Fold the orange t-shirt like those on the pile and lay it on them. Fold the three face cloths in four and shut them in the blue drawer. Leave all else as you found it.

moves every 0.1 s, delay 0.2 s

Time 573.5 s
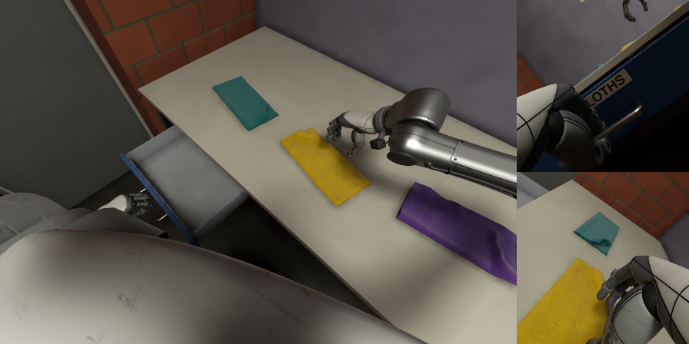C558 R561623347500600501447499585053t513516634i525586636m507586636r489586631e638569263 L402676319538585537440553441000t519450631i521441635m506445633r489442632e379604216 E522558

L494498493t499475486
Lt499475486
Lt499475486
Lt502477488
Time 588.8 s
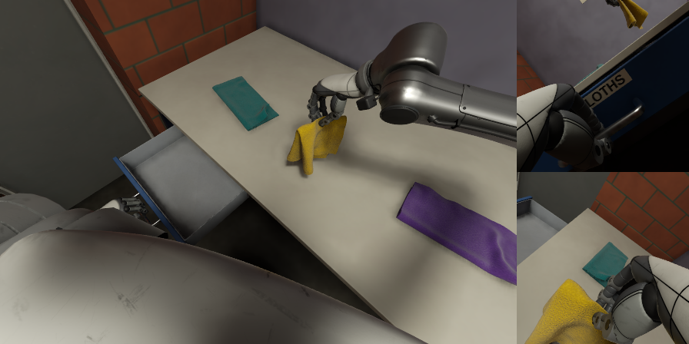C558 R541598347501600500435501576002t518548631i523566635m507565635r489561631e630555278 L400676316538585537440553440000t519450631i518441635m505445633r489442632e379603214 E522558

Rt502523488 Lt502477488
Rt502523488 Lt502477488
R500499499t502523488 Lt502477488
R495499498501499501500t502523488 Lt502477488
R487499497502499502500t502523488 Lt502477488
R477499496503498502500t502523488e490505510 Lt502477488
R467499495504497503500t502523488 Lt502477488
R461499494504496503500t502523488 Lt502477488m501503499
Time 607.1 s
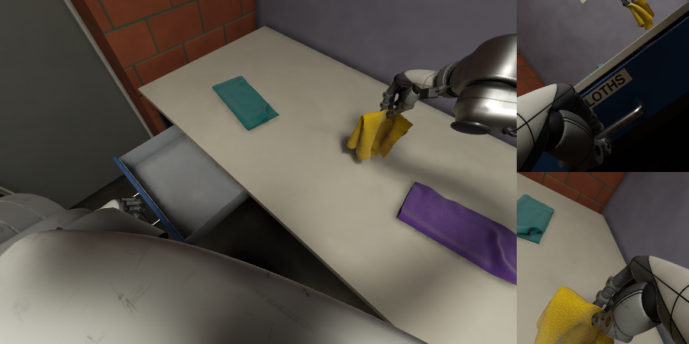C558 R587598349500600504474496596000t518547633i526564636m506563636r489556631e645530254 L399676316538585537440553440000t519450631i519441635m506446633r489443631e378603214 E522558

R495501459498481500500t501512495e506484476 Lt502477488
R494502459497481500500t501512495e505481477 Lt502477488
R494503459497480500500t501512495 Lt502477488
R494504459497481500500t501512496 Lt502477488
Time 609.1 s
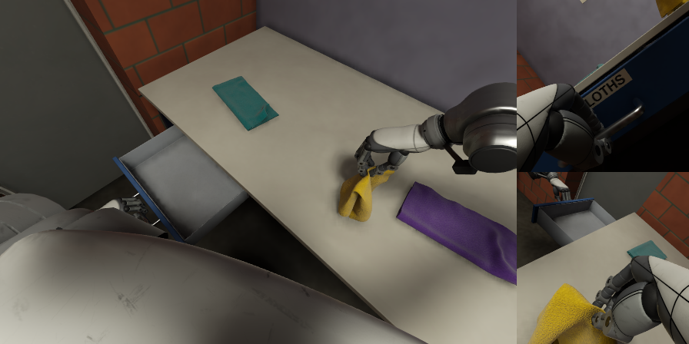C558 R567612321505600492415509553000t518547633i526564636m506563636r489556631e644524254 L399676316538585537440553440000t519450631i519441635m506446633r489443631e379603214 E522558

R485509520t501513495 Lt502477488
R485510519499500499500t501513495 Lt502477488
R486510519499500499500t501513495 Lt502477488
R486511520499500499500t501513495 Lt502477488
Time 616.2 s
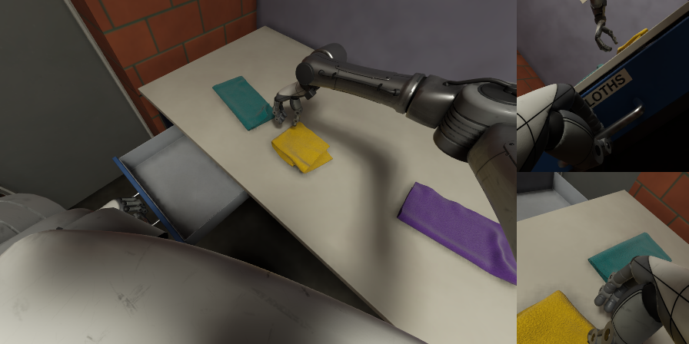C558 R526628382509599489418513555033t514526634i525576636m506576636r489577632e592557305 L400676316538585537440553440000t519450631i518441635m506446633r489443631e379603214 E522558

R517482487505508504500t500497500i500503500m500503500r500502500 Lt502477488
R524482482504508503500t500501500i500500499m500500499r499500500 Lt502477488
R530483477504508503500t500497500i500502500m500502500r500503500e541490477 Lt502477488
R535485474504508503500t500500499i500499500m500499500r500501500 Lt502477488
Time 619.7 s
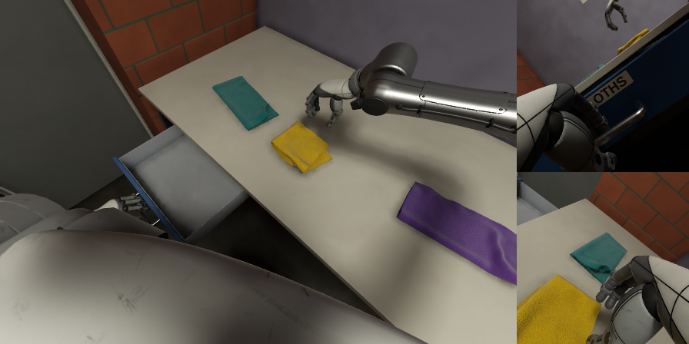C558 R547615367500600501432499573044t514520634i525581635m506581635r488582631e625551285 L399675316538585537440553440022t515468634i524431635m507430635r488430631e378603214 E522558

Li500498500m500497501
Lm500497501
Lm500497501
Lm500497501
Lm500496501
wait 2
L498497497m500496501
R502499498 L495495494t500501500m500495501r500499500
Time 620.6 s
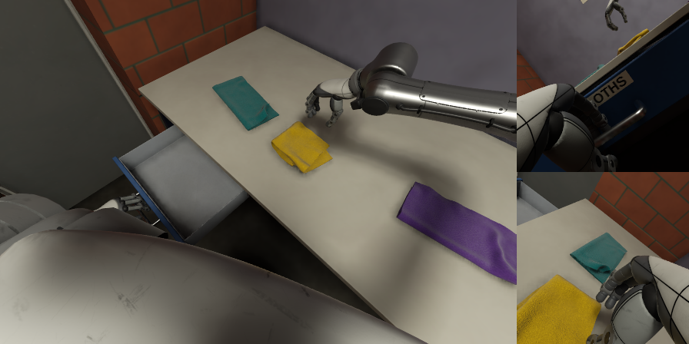C558 R547615367500600501432499573044t514520634i525581635m506581635r488582631e625551285 L399675316538585537440553440027t515471634i525427635m507429635r488427631e379603214 E522558

R503499497 L493492491
R504498495500501500500 L493488490i500499500m500501500
R505497494 L493485491m500502499
R506497493 L494483493t500501500r500499500
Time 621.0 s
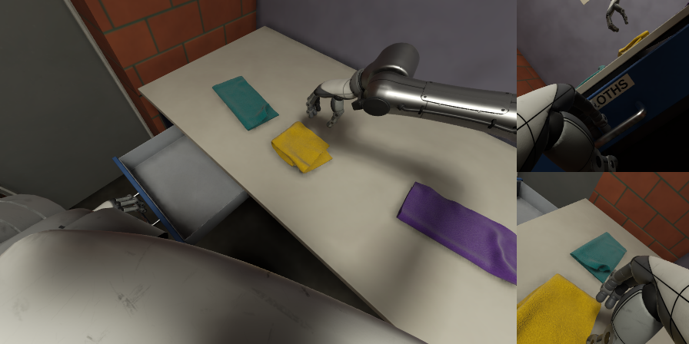C558 R548615367500600501432499573044t514520634i525581635m506581635r488582631e625551284 L397672313538585537440553440030t515472634i525426636m507424636r488426631e377600211 E522558

R508497493501501501500 L497481496
R509497492 L499479499500499500500t500502500i500499500m500499500r500499500
R511496490501502501500 L502473502499497501500r500499500
R513496488 L504468506498496502500i500499500
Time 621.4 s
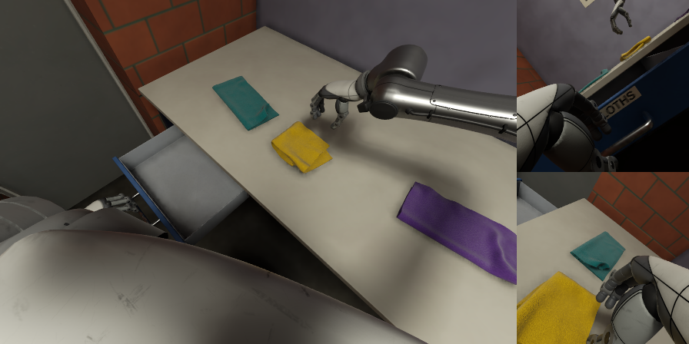C558 R551614364499600502433498574044t514520634i525581635m506581635r488582631e629551281 L395664311538585537440553440030t515473634i525426635m507426635r488425631e375594208 E522558

R515496485501502501500 L507463509497496503500t500501500i500498500m500498500r500498500
R517495484501502501500 L509459512497496503500
R519495483501502501500 L511458515498495502500t500502500i500498500m500498500r500498500
R519495482501502501500 L513460517498495502500t500501500
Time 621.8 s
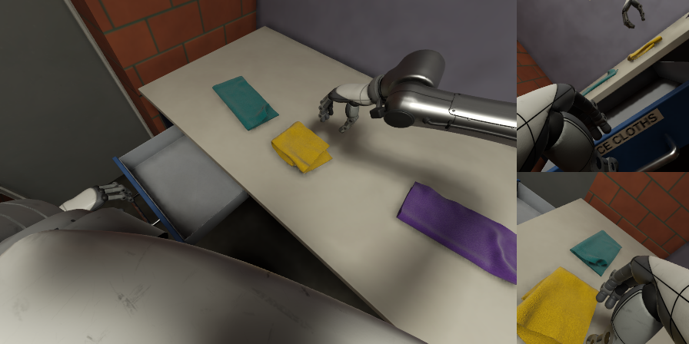C558 R557612359498600504435495576044t514520634i525581635m506581635r488582631e634551274 L397649315532588535442547434034t514474634i525424635m507424635r488424631e369582206 E522558

R519496482501502501500e515494478 L515464518498495502500t500503500i500498500m500498500r500498500
R518496483501502501500 L516470518498495502500t500501500i500499500m500499500r500499500
R516497484501502501500 L518476520498492502500t500503500i500497500m500497500r500497500
R516498484500502501500 L521481522497489502500t500501500i500499500m500499500r500499500
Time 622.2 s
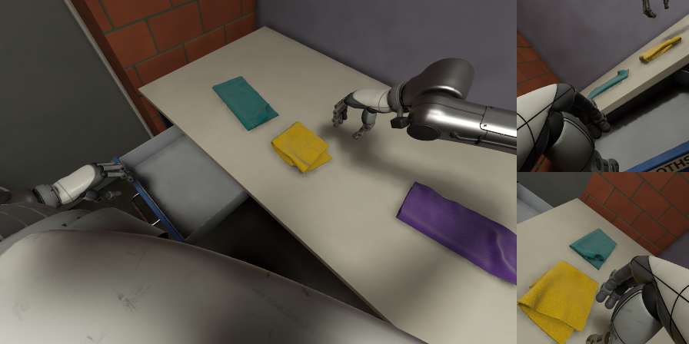C558 R565611352497600506438493578044t514520634i525581635m506581635r488582631e641550264 L403635324526591533446542428038t514476634i525422636m507422635r488422631e362569212 E522558

R516497485500502501500 L526484525496488502500t500503500i500497500m500497500r500497500
R516497484501501501500 L530485529496487501500t500501500i500499500m500499500r500499500
R515497484501501501500 L533486533496487501500t499503500i500497500m500497500r500497500e480464576
R514497483501501501500 L536487535496487502500t500501500i500499500m500499500r500499500e488465592
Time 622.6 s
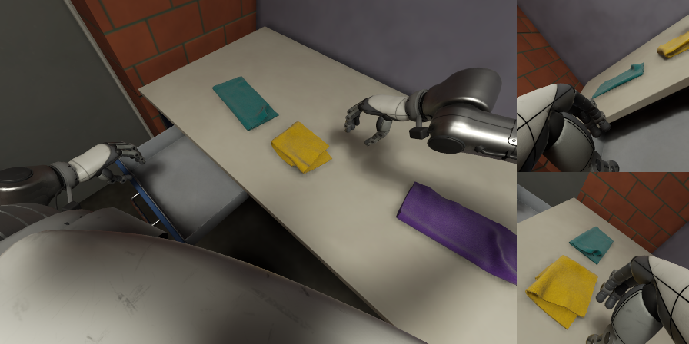C558 R572610345495600508440491579044t514520634i525581635m506581635r488582631e646549255 L415627337518593531461535415043t514478634i525420636m507419635r488419631e352556230 E522558

R514498484500502501500 L537488537496487502500t499503500i500497500m500497500r500497500e498469597
R513498484 L537489536496488502500t500501500i500499500m500499500r500499500e509475595
R511498486501501501500 L532491531497489502500t499504500i500497500m500497500r500497500
R509498489 L525492526498490503500e514501558
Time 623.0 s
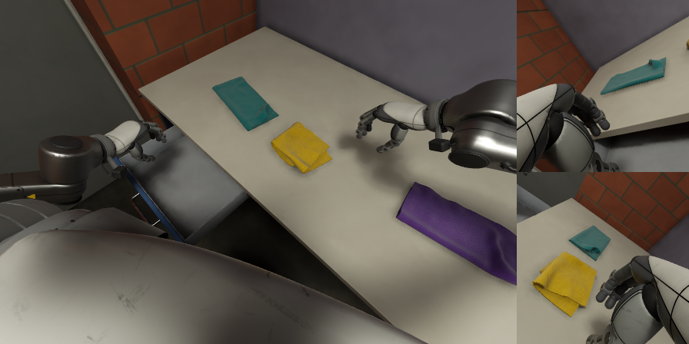C558 R577609339494600508442490581044t514520634i525581635m506581635r488582631e649547246 L428623350512596527474529408047t513481634i525417636m507417635r488417631e351543269 E522558

R507499489500501500500 L521492523498491502500t500500499i500501500m500501500r500501500e511524537
R507498489500501500500 L524493525497491502500t500502500i500498500m500498500r500498500e511550530
R508499489501501501500 L529495528496490502500e519567535
R509500490501501501500 L534497530496489501500i500497500e529565544
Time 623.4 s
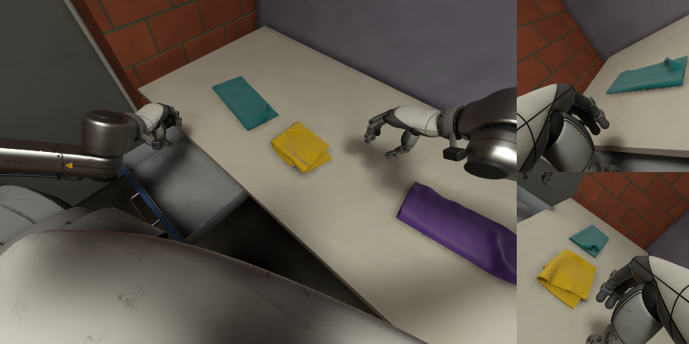C558 R580608334494599509443489581044t514520634i525581635m506581635r488582631e651546240 L438621362505597524488525404050t513482634i525416636m507416635r488416631e356552288 E522558

R508500490 L535498530496489500500
R508500490500501500500 L533499528497489500500
R507499490501501501500 L532499526497489500500
R506499489 L531500525497489499500
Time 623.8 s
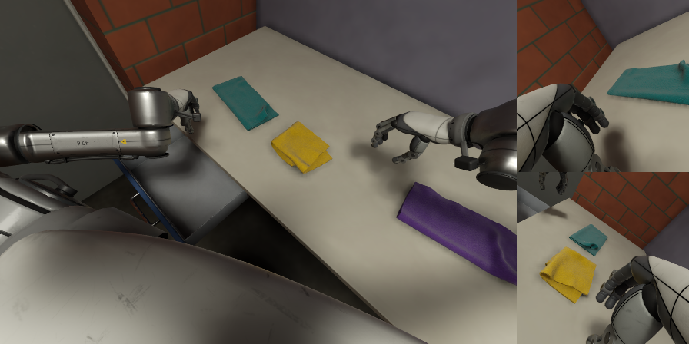C558 R584609330494599510444488582044t514520634i525581635m506581635r488582631e652545234 L452621374500598518504518402055t513485634i525413636m507414635r488413631e369576306 E522558

R507499490 L532501524497489499500
R507500491500501500500 L532502524497488499500e547522534
R506500492 L532504523497488499500
R505500492501501501500 L532504521498489500500
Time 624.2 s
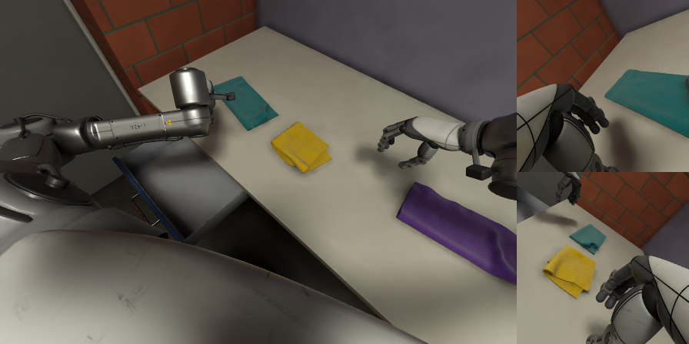C558 R587609326493599511446487583044t514520634i525581635m506581635r488582631e653544229 L467622386499599512523512404055t513485634i525413636m507414635r488413631e389589321 E522558

R504500492 L531505520498489500500
R504499492 L531506519497489499500
R503499493 L531508519497489498500
R503499494501501500500 L530510518497489499500e546505517
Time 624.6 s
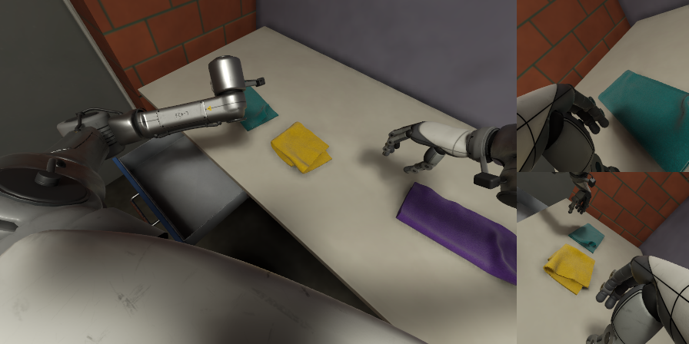C558 R589609324492599512446485583044t514520634i525581635m506581635r488582631e653543225 L479624394498600507537508408055t513485634i525413636m507414635r488413631e409595332 E522558

R502500494 L530511517497489499500e545503515
R501500495 L527510514498490499500e541502511
R500499497 L520508510499492499500
L511505506500495499500
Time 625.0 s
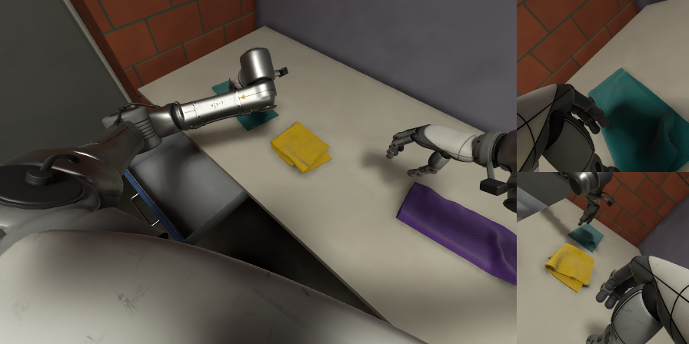C558 R590609322492599513447484583044t514520634i525581635m506581635r488582631e653543221 L493630402499600502553502415055t513485634i525413636m507414635r488413631e428597338 E522558

R499499498 L504503502
hold
hold
hold
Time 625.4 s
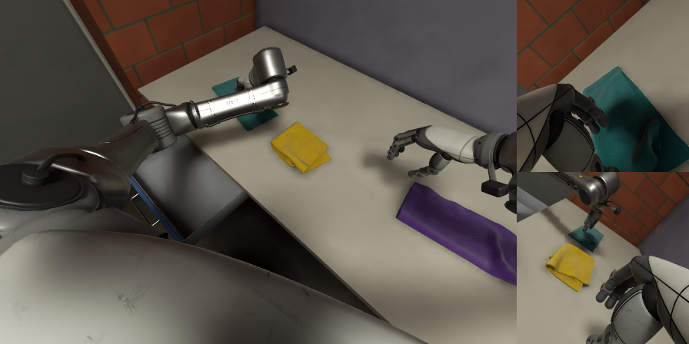C558 R590609321492599513447485583044t514520634i525581635m506581635r488582631e653542221 L495631403499600502556502417055t513485634i525413636m507414635r488413631e433597338 E522558

hold
hold
R497499500 L498499500
hold
hold
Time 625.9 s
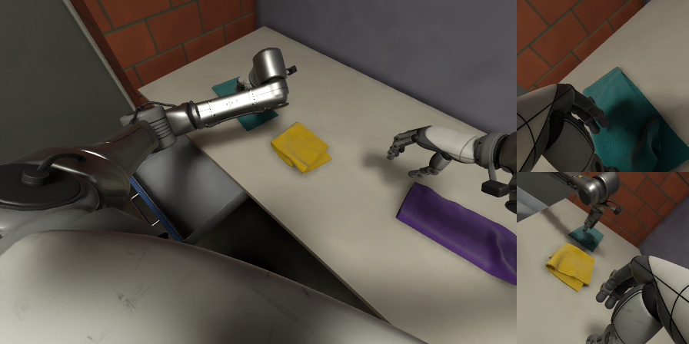C558 R590609322492599513447485583044t514520634i525581635m506581635r488582631e653542221 L495631403499600502556502417055t513485634i525413636m507414635r488413631e433597338 E522558

hold
L499504501
L499509502
L500514503
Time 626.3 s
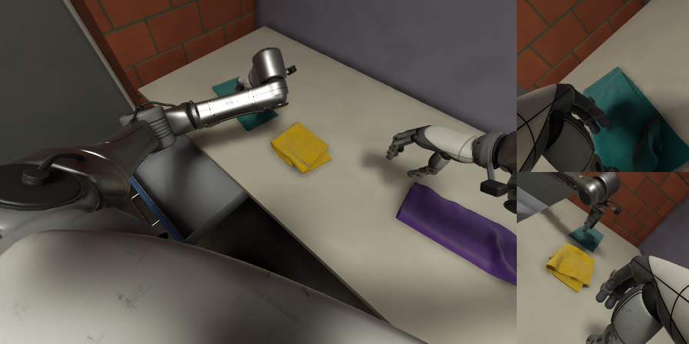C558 R590609322492599513447485583044t514520634i525581635m506581635r488582631e653543222 L495632403499600502556502417055t513485634i525413636m507413635r488413631e433597338 E522558

L500517504
L500517503500500500500
L499515502
L499513500
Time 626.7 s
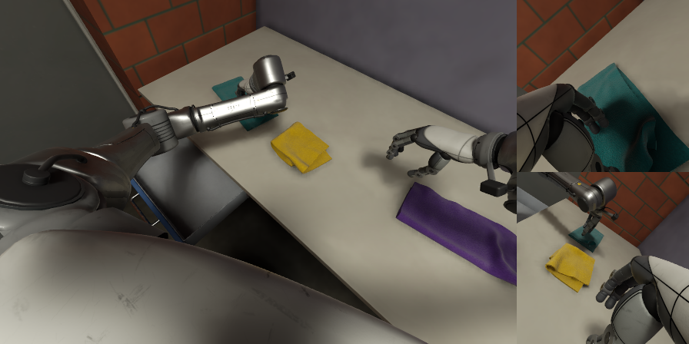C558 R590609322492599513447485583044t514520634i525581635m506581635r488582631e653543221 L495639405499600501556501417055t513485634i525413636m507413635r488413631e434599337 E522558

L499511499
L499509499
L499508499
L499506499
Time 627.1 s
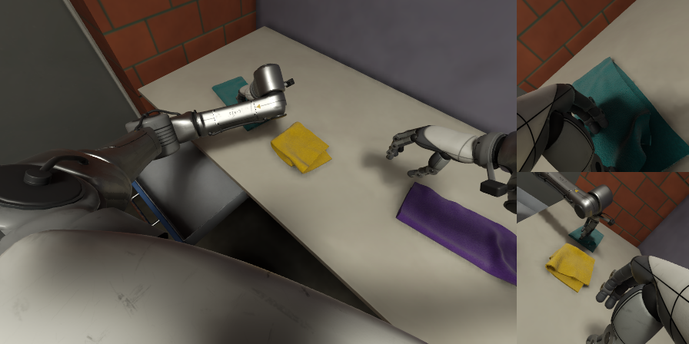C558 R590609322492599513447485583044t514520634i525581635m506581635r488582631e653543221 L495645405499600501556502417055t513485634i525413636m507414635r488413631e434601336 E522558

L500503499
hold
Lt500501500
L499502500
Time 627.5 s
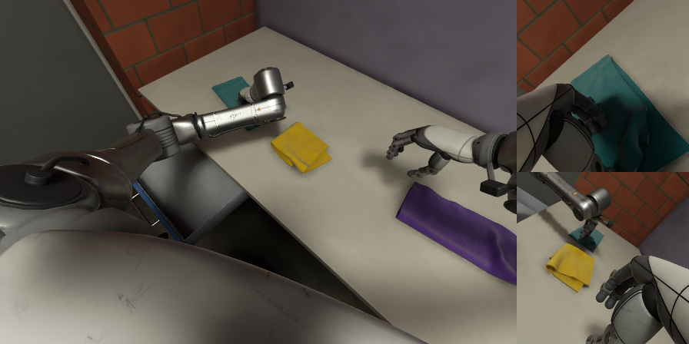C558 R590609322492599513447485583044t514520634i525581635m506581635r488582631e653543222 L495646406499600502556502417055t513485634i525413636m507414635r488413631e435602336 E522558

hold
L499501499t500498500i500502500m500502500r500501500
L500501498t500494500i500503500r500505500
Lt501487498i500507499m500503499r500506500
L501501497t501480497i499511499m500506499
L501501496t501479496i499512498m500507499r500504500e501498502
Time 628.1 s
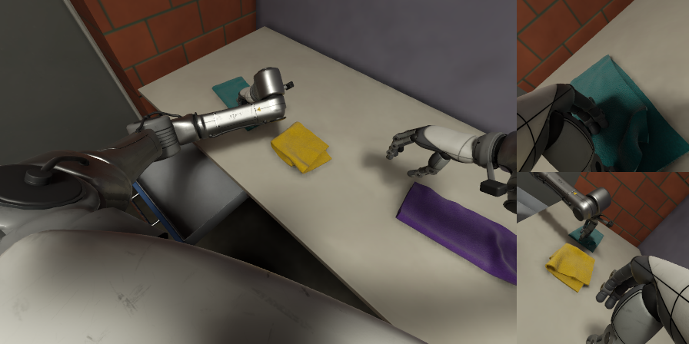C558 R590609322492599513447485583044t514520634i525581635m506581635r488582631e653543222 L496646405499600502556502417044t514477633i525418635m507416635r488418631e435602336 E522558

Lt501484496i499511498m500507499r500505500
L500500497t500492499i500508499m500506500r500507500
L501500497t498501501i500503500r500506500
L501500497t498504502m500503501r500505500
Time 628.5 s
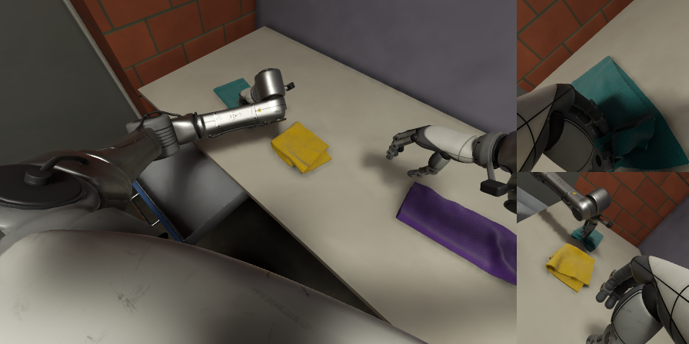C558 R590609322492599513447485583044t514520634i525581635m506581635r488582631e653543222 L496646404499600502556502417018t517460630i524428634m507424634r488424631e434601336 E522558

L501500497t498505502i500501501r500505500
L501500497t498504502i500500501
L501501497t499505501r500501500
L500501497501500501500t499507502i501499501m500500501r500497500
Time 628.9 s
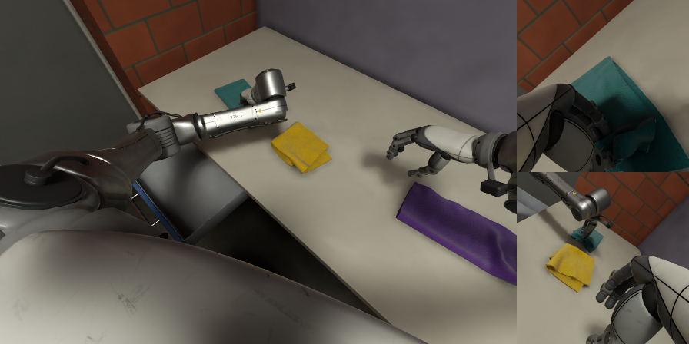C558 R590609322492599513447485583044t514520634i525581635m506581635r488582631e653543222 L497645404499600502556502417021t516465633i524428635m507426635r488430631e435602336 E522558

L500501496502500501500m500501500
L501501496502500502500t499503501i501501500m500501500r500499500
L501501496502500502500r500502500
L501501497503500502500t500493499i499506499m500502500r500505500
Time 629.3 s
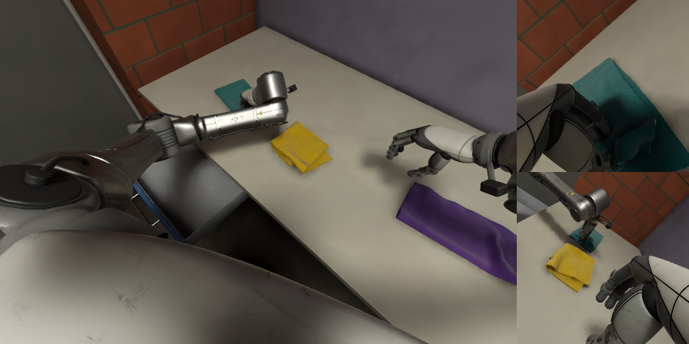C558 R590609322492599513447485583044t514520634i525581635m506581635r488582631e653543222 L497645403497600504556505417026t515469634i525427636m507426635r488427631e435602335 E522558

L501501497503500501500t501485496i499509498m500504499
L501501496503500501500t502480493i498512496m500506498
L501501497502500502500t501484494i499510497m500506498r500503500
L500501497502500502500t500489496
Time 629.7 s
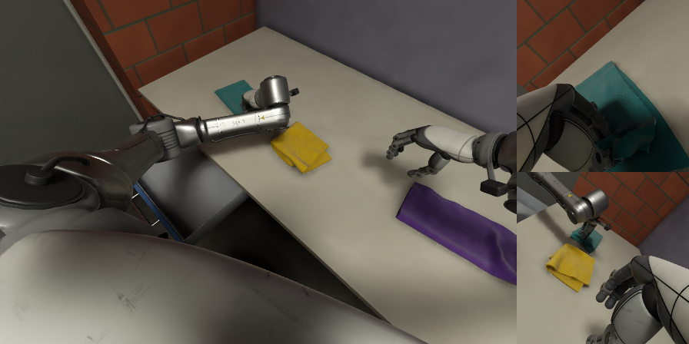C558 R590609322492599513447485583044t514520634i525581635m506581635r488582631e653543222 L498646402495600508556510417011t517458631i524434634m507430634r488432631e436603335 E522558

L500500497503500502500t500490497
L501500496503500502500t500489497i499509498m500503500
L501500496503500502500t500489496m500504499r500502500
L501500497t500489496i499511497r500503500
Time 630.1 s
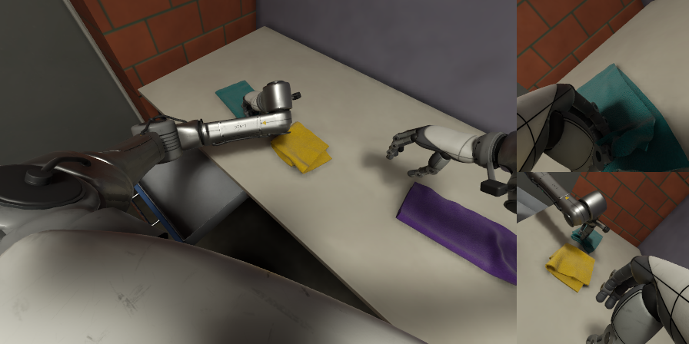C558 R590609322492599513447485583044t514520634i525581635m506581635r488582631e653543222 L498646401492599512555515418008t518456631i524434635m507431634r488434631e437604334 E522558

L501500498501500501500t500488496m499505499
L500500498t500488496
Lt500488496r500502500
Lt501487495i498512496m500505498r500503500
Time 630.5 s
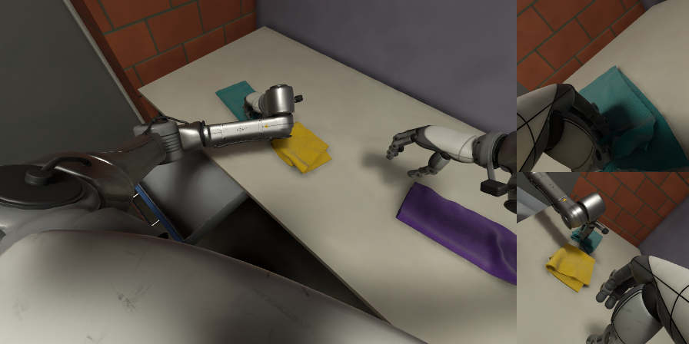C558 R590609322492599513447485583044t514520634i525581635m506581635r488582631e653543222 L499646400490598514555517418007t518456632i525434635m506433635r488435632e437604334 E522558

Lt501487495
Lt501487495
Lt501487495i499512496
Lt501487495
Lt501487495
Lt501487495
Lt501487495m500505498
Lt501487495
Lt501487495
Lt501487495
Lt501487495
L499500499t501487495
L499497498500501500500t501487495
L499492498t501487495
L498487497500502500500t501487495
L498484495t501487495
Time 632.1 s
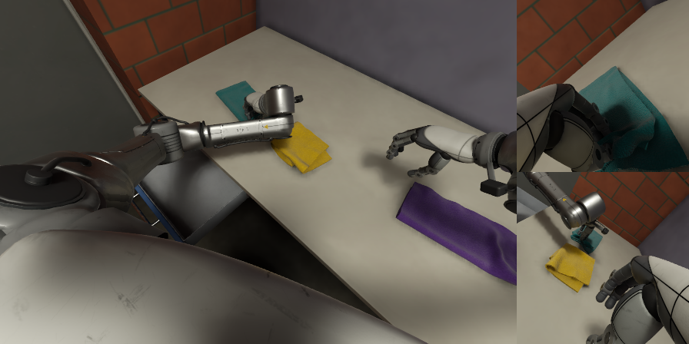C558 R590609322492599513447485583044t514520634i525581635m506581635r488582631e653543222 L499645400490598514554517418006t518456632i525434635m506433635r488437632e437604334 E522558

L497486494500502500500t501487495
L497489493500503500500t501487495
L496493492500504499500t501487495
L496495491499505499500t501487495e489497501
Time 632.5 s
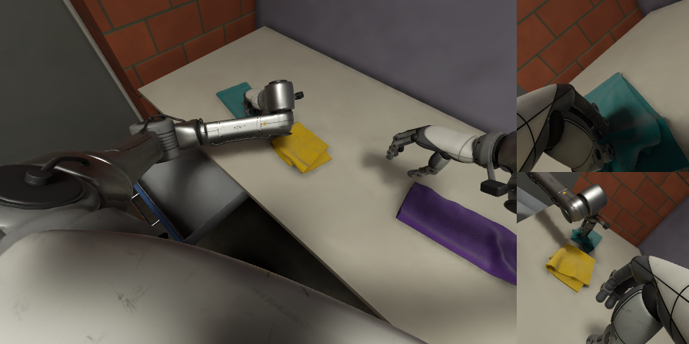C558 R590609322492599513447484583044t514520634i525581635m506581635r488582631e653543222 L498639398491598515551517416006t518456632i525434635m506433635r488437632e434603335 E522558

L496496491499505500500t501487495
L495497490499505500500t501486495
L494498488499505500500t501486495
L493498487499506500500t501486495
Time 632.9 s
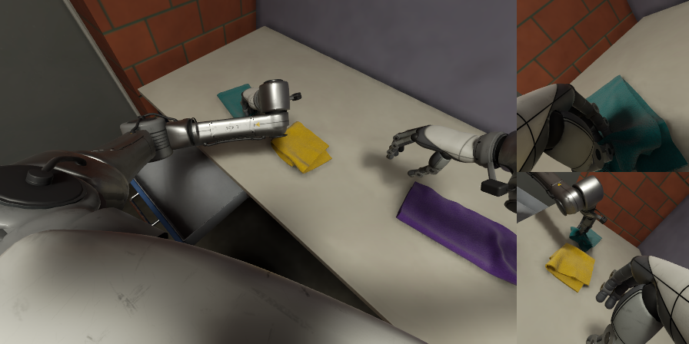C558 R590609322492599513447485583044t514520634i525581635m506581635r488582631e653542221 L497637394492599515546516413006t518456632i525435635m506434634r488437632e429602334 E522558

L493498486499506499500t501486494i498512496m500505498r500502499
L492498486500505499500t501486494
L492498484499505500500t501486494
L492498483499505500500t501486495e485498496
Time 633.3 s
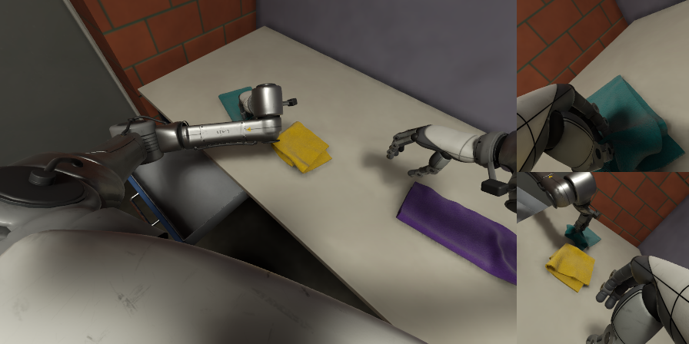C558 R590609322492599513447485583044t514520634i525581635m506581635r488582631e653542222 L495636389494599514538515409006t518456632i524434635m506434634r488437632e422602332 E522558

L491499483499505500500t501486495
L491500482499505500500t501486495
L492499485499504499500t501486495i499513496
L494499488499503499500t501486495r500502500
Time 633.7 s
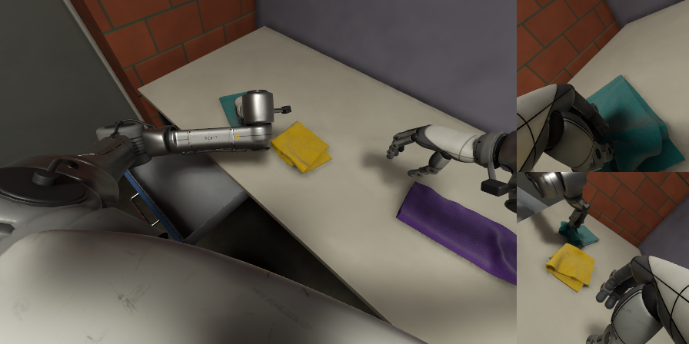C558 R590609322492599513447485583044t514520634i525581635m506581635r488582631e653542222 L491636382495599514531515406006t518456632i524435635m506434634r488437632e415602329 E522558

L496499494500502500500t501486494m500505498
Lt501485494m500506499
Lt501485494r500502499
Lt501485494
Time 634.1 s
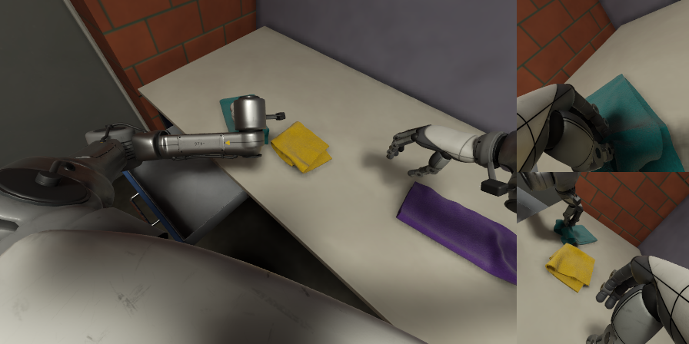C558 R590609322492599513447485583044t514520634i525581635m506581635r488582631e653542222 L489636378497599514528514405006t518456633i524435636m507434634r488438632e412602328 E522558

Lt501484494i499513496r501502499
Lt501484494m500506498
L499499498t501484494r500502500
L499499495t501483493i498513495r500503500
L499500490500501500500t501483493
L498500486500502500500t501483493
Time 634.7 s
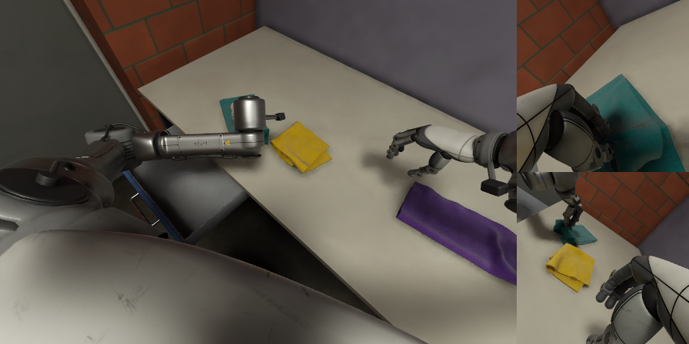C558 R590609322492599513447485583044t514520634i525581635m506581635r488582631e653542222 L489636378496599514528514405005t517457633i525436636m507435635r489439632e412603328 E522558

L498500484500503500500t501483493i499513495
L498501487500503500500t501483493e494499497
L497502491499503500500t501483493
L497503497t501483493
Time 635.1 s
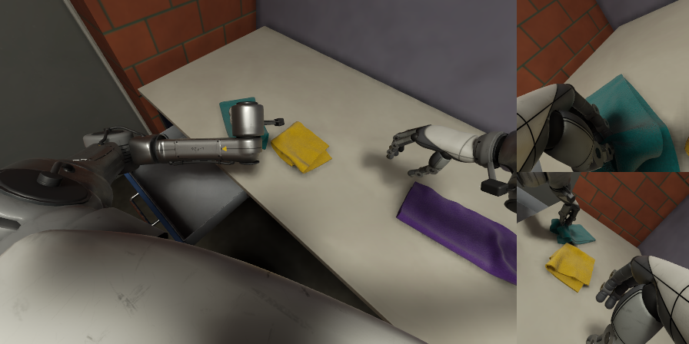C558 R590609322492599513447485583044t514520634i525581635m506581635r488582631e653542222 L489637372497599514524514404005t517457633i525436636m507435635r489440632e410604326 E522558

L498506501498501499500t501483493
L497509504497500499500t501483493
L496511506496500499500t501483493
L496511508496500499500t501483493
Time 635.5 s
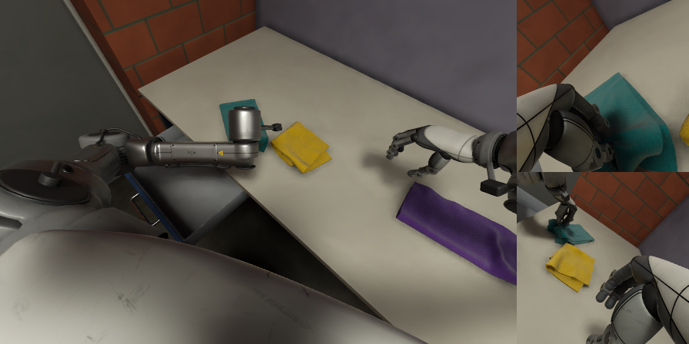C558 R590609322492599513447485583044t514520634i525581635m506581635r488582631e653543222 L488639371498599511523512403005t517457633i525437635m507435635r489440632e408604325 E522558

L497510508496500499500t501483493
L497509506496500499500t501483493
L498506504t501483493
L499503502499500499500t501482493
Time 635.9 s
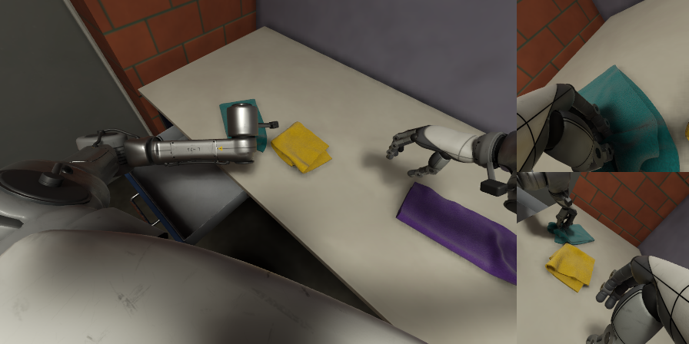C558 R590609322492599513447485583044t514520634i525581635m506581635r488582631e653543222 L487644375499600505523505403005t517457633i525437635m507436635r489440632e408603324 E522558

Lt501482493
Lt501482493
Lt501482493
Lt501483493
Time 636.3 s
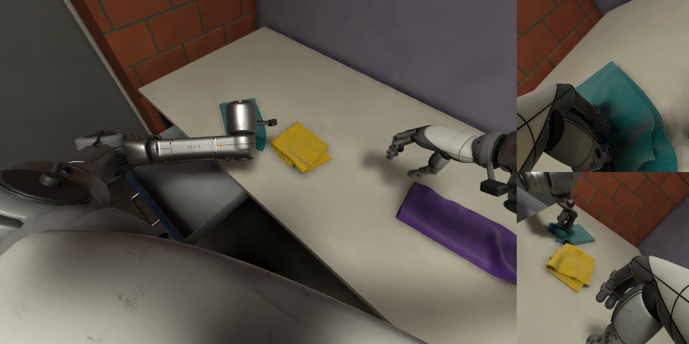C558 R590609322492599513447485583044t514520634i525581635m506581635r488582631e653543222 L487645376500600503523503403005t517457633i525437635m507436635r489440632e407603324 E522558

L499501498t501487495i498509497m499504498r500500499
L500501496t500497499i499504499m500502499r500497499
L500502496t498508501i500496500m500497500r500492499
L500502495t499506501i500499500m500501500r500495500
L500501495t498509501i500495500m500497500r500494500
L501500495t499506501i500497500m500499500r500498500
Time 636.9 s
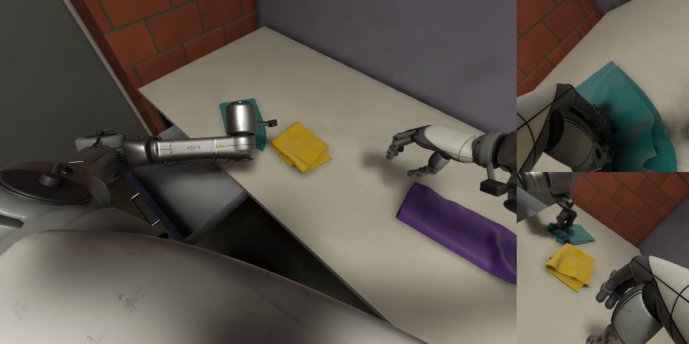C558 R590609322492599513447485583044t514520634i525581635m506581635r488582631e653543222 L487645375500600504523504403011t517461634i525435635m507434635r489435631e407604324 E522558

L501501495t499509500i500494500m500494500r500496500
L500501495t499505500i500497500m500497500r500499500e501499502
L500500495t499507500i499494500m500494500r500496500
L500500496t499506500m500495500
